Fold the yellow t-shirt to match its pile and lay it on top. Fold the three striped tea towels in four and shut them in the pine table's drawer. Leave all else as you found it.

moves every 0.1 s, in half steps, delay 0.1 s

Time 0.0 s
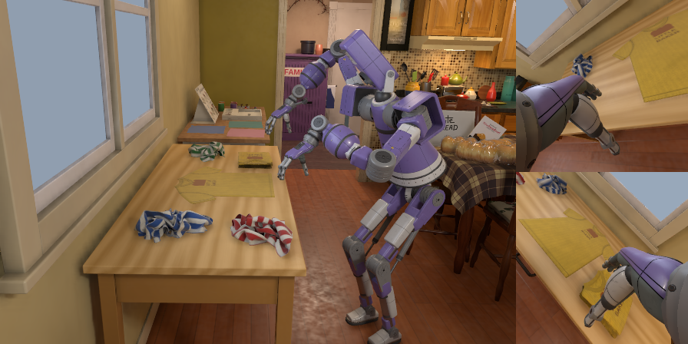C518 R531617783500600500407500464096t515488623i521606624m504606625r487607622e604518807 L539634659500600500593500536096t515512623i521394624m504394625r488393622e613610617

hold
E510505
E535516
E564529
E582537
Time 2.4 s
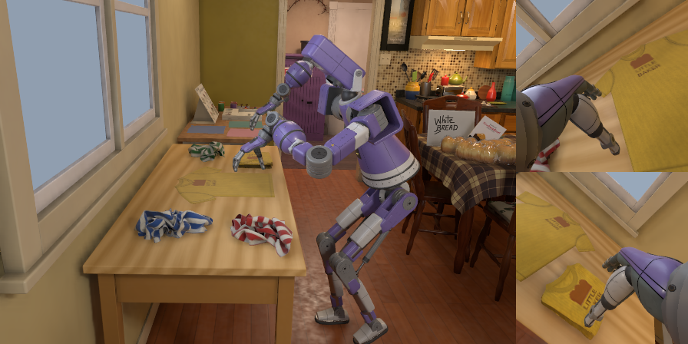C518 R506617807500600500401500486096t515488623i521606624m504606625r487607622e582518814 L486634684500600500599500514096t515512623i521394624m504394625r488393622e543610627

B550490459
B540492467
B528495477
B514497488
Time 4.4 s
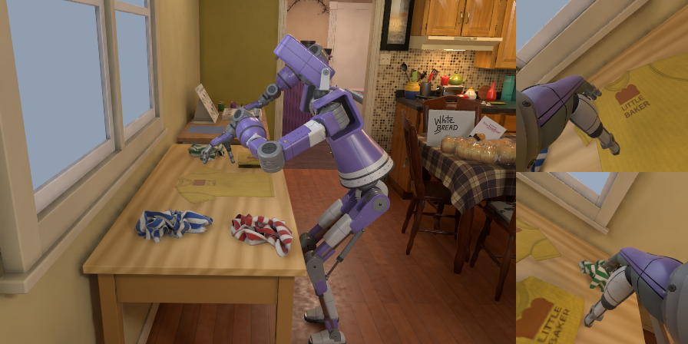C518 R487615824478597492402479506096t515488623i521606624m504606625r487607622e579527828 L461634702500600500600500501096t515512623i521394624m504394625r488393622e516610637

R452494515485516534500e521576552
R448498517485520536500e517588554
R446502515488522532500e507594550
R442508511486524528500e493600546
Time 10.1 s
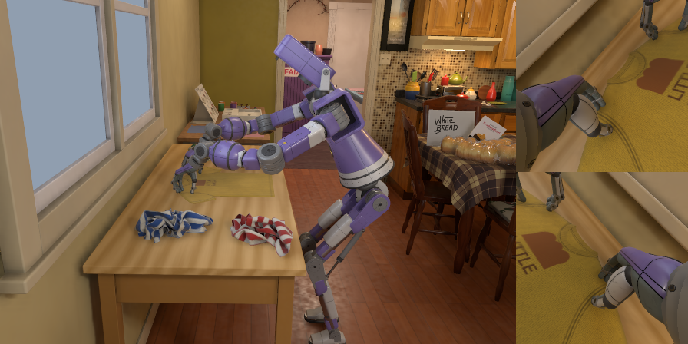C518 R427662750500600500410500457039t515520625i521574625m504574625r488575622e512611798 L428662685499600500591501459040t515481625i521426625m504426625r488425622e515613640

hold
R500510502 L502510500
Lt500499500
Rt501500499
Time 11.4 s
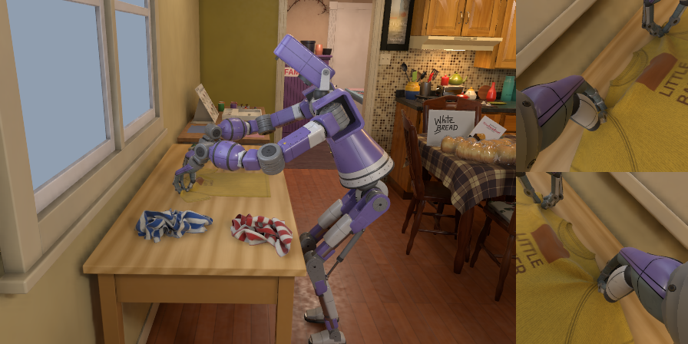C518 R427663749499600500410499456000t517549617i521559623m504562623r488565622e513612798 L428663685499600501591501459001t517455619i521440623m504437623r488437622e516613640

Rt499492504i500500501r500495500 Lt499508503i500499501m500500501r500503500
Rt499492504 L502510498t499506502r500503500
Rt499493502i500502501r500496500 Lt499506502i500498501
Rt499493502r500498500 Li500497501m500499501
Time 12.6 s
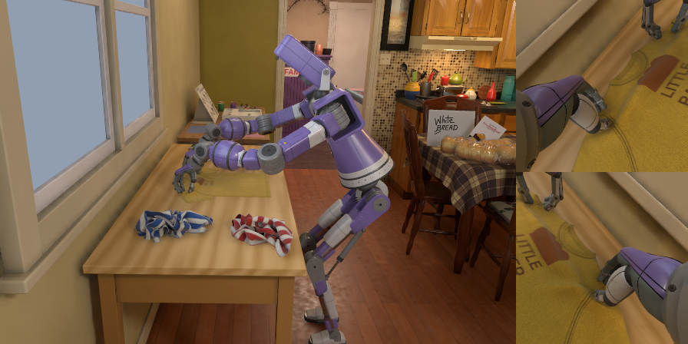C518 R426662749499600500410499456018t515532623i521564625m504566625r488565622e512612798 L427662685499600501591501459019t515469624i521435625m504435626r488435622e515613640

R502510502t502518494i499490497m500496498 Lt501487496i500508498m500504498
Rt502522492i499488496m500494498 Lt501487496i500507498
Rt503522490i499486495m500493498r500499500 Lt502483493i499510496m500505498r500501500
Rt503522488i500485494m500493497r500498500 Lt502479490i499514495m500507498r500501500
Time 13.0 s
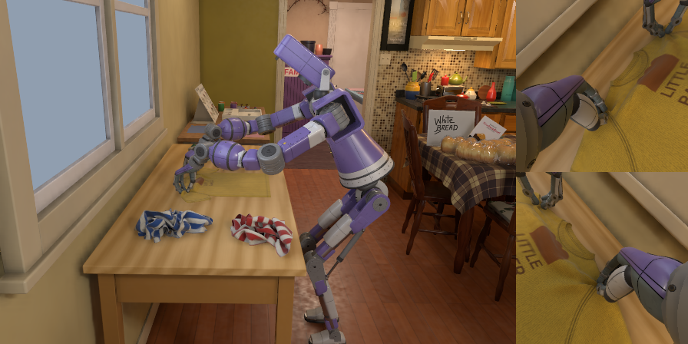C518 R427663749500600500410500456000t516545620i520558623m504561623r488561622e513612798 L427663685499600501591501459002t516457621i521442623m504438624r488440622e516613640

Rt504526484i500481492m500492497 Lt504473484i499518492m500509497
R500508502t504525486i499481492r500497500 L500508498t504472483i499519492m500508497r500501500
Rt503520489i497484494m500495499 Lt504474485r500502500
R500506500t502506498i496492497r500497500 L500510498t503477488i500518494m500504499r500503500
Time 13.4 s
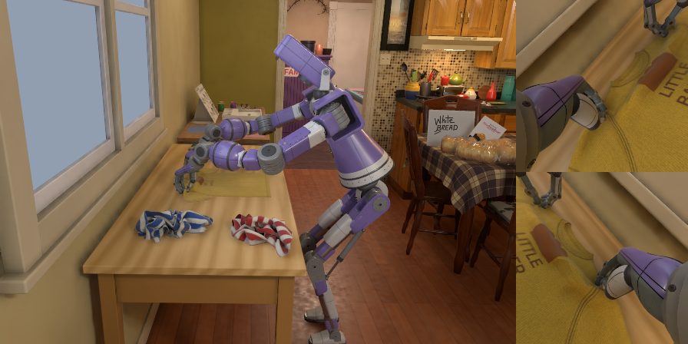C518 R427663749500600500410500456000t514559614i521551621m504555622r488558622e513612798 L428663685499600501591501459000t515455620i517441623m504444622r488441622e516613640

R500506502t501476511i500509505m500504504r500502500 L500510498498500498500t504481491i503516495
R500508502t501478510i499508504r500500499 Lt504478489i503518494m501504499r500502500
Rt502483509i500507503r500498500 L502510500t503477488i501519493m501505498r500502500
Rt502491506i499502501m501502501r500496500 Lt503473485i499521491m501506498r500502500
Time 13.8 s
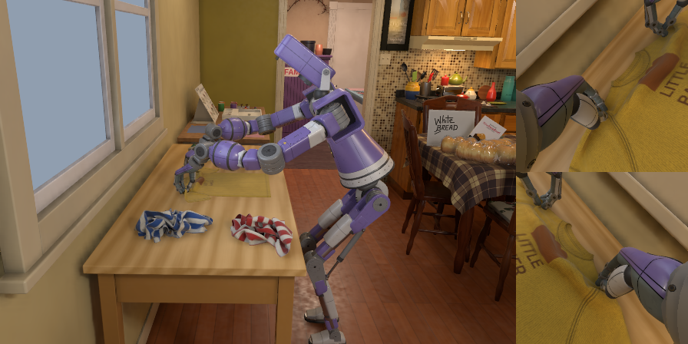C518 R427663749499600500410499456000t514556617i521553624m503555624r488558621e513612798 L427663685499600500591501459000t517455621i521442625m504445622r488444622e515613640

Rt501486508i500500502m501498502r500496500 Lt504469481i498524489m500508497r500502500
R498510502t501486508r500495500 Lt504467480i498525489
Rt501488507i499499501m501497501r500495500 Lt504467479i498525488r500501500
R500510502t501491505i499497500m501495500r500495500 Li498526488m501507497r500501500
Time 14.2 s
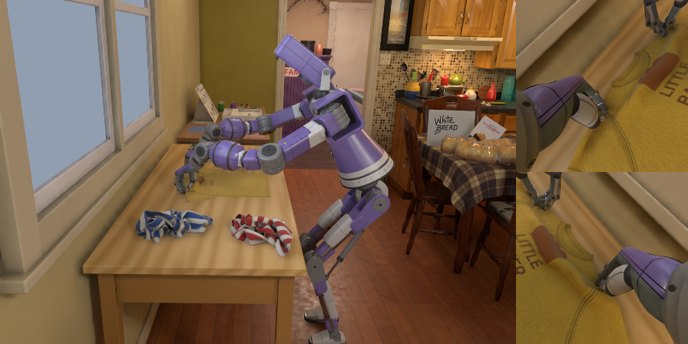C518 R427662749499600500410499456000t514555620i522552625m504553625r488552622e513612798 L428662685499600501591501459000t517455621i521442625m504447622r488446622e515613640

Ri499496500m500494500r500495500 L500510500t504466479r500502500
Rt501492504i499495499
R500510502t502495502m501496498 Lt505466478i499527487
Rt504511494i497485493m502492495 L500510498t505466478m500508496
Rt506526483i496476488m502487492
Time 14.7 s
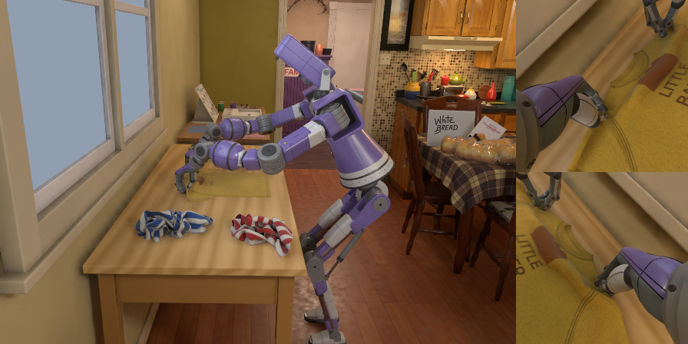C518 R426662749499600500410499456000t514555620i521552626m504551626r488547622e512612798 L428662685499600500591501459000t517455622i521441625m504447623r488448622e515613640

Rt507531478i496472485m502485491
Rt507530479
hold
Rt507528480i496475486
hold
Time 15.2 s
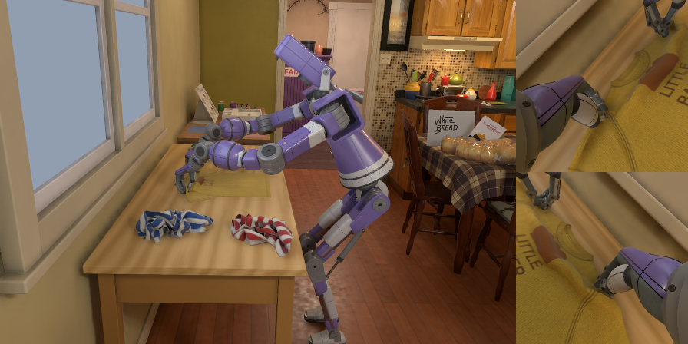C518 R426662749499600500410499456000t513558619i522549625m503549625r488547622e512612798 L428662685499600501591501459000t517455622i521441625m504448623r488448622e515613640

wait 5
R502500502 L500502498
R502492502 L500494498
R500480502 L500482500i498528487
R500470502500502500500 L500470500
R500466502 L500466500t504465478r500501500
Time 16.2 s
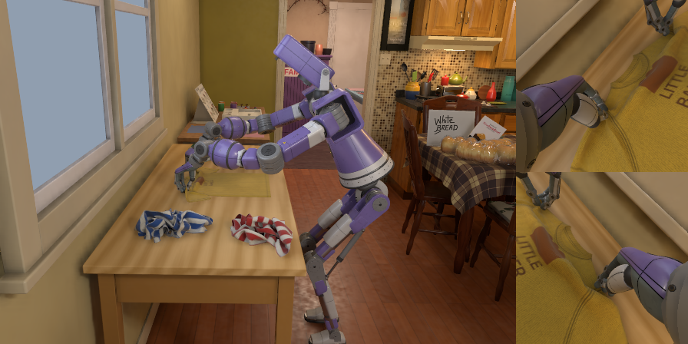C518 R427660750500600500410500456000t513558619i522549625m503549625r488547622e512611798 L428660685500600500591500459000t517455622i521442626m504448623r488448622e515612640

R500466500 L500466500
R500472500 L500472500500500498500
R500480500500500498500 L500480498t504465477m501508496
Rt504504498i498490496m502495498r500504500
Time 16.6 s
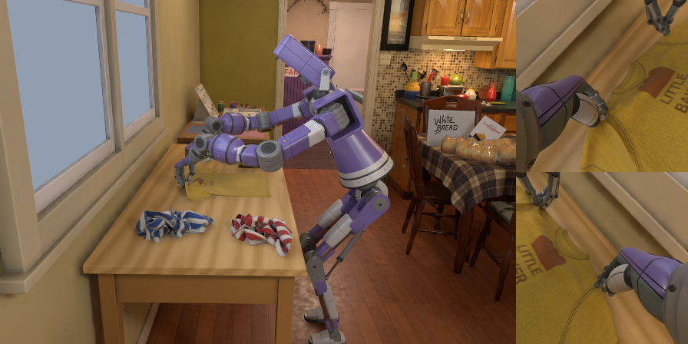C518 R427653750500600500410500457000t513558619i522549625m503549625r488547622e512608800 L428654685501600500591499459000t517454622i522441626m504448623r488449622e514610639

Rt502500501i499493496m502497498 L500496500
Rt501497502i500495497m501497499
Rt500495502i500495498m500498499
Rt499492502i499497499m500498499
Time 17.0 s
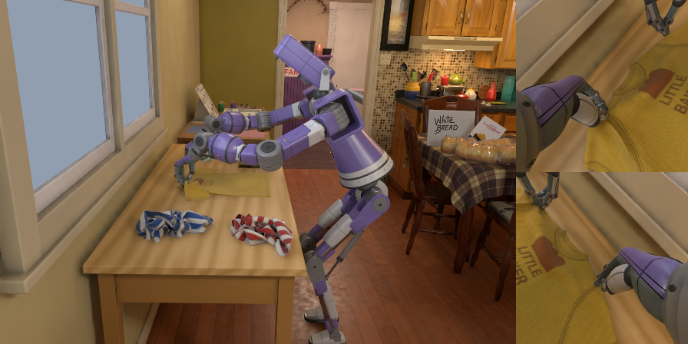C518 R427653750501600500410501457000t514556620i524550625m503551626r488551622e512608799 L428653685501600500591499459000t518454622i522441626m505448623r488449622e514609638

Rt499489503i499500501m500499500
Rt498490503
Ri500499500
Rt498490503i500499500
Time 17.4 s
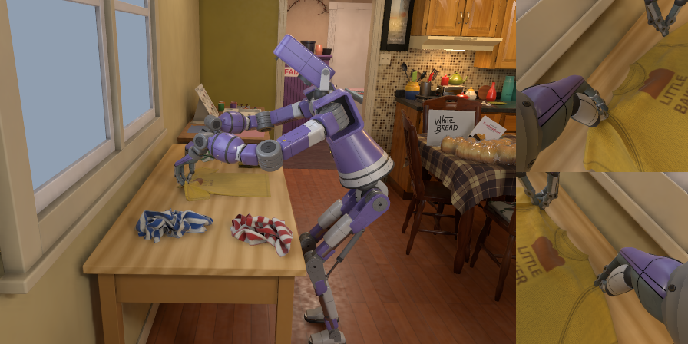C518 R427653750501600500410501457000t514553620i524551626m503549626r488551622e512608799 L428653685501600500591499459000t518454622i522441626m505448623r488449622e514609638

Rt498489503i501501500m500501500
Rt497489503i502501501
Rt497488503i501503501m499503500r500501500
R500502500500500502500t497487503i501504501r500502500
R500506498t496481503i501510502m500510501r500508500
R502508498500500502500t497487502i501505501m500505501r500503500
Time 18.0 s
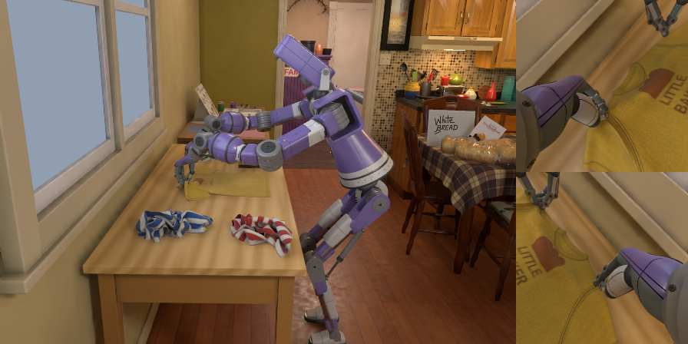C518 R427653750500600500410500457000t513547621i525553627m502551626r488552622e512608800 L428653685501600500591499459000t518454622i522441626m505448623r488449622e514609638

R502508498498500502500t499490501i500508501m501507500r500507500
R502510500t501498501i499505500m501502500r500502500
R500510500500500502500t502493501i499510500m501507499r500507500
R500510498500500504500t502499501i499507501m501501500r500501500
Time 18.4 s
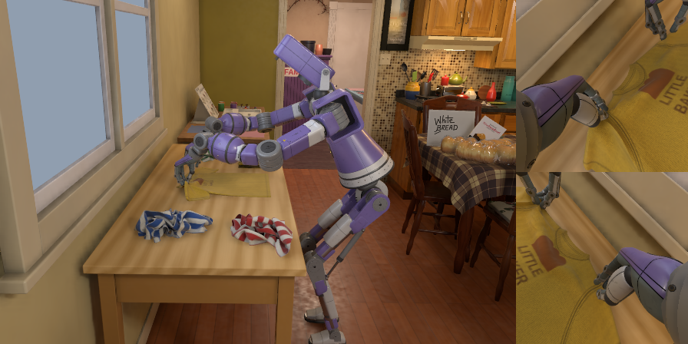C518 R427655750499600499410499457008t512534623i524556627m503558626r488559622e513610800 L428653685501600500591499459000t518454622i522441626m505448623r488449622e514609638

R502508496t502495501i499508499m500506500r500506500
R502508498498500502500t501499501i499502499m500501500r500501500
R500508498498498502500t501494500i499505498m500507499r500507500
R500508498t501499500i499500499m500501500r500501500
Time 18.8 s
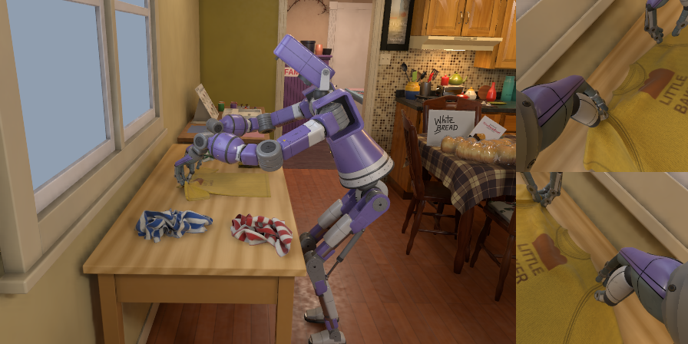C518 R427656749497600499410497457018t514530624i523564627m504563626r487563622e513611800 L428653685501600500591499459000t518454622i522441626m505448623r488449622e514609638

R502506498500500502500t501494500i499506499m500506500r500506500
R502506500t501491500i499509499m500509500r500510500
R500504500500500502500t501486501i499515500m500515500r500512500
Rr500511500
